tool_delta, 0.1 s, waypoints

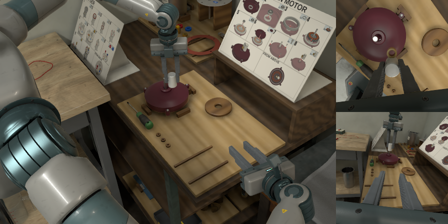R 138 803 740, -35 25 90, 93 1 36, 34. L -53 870 1182, 0 100 -1, 100 0 -4, 31. Base. Camera 1055, -5 66 75, 100 8 0

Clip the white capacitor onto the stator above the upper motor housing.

R499500500 L514496494501500454469 B500500500
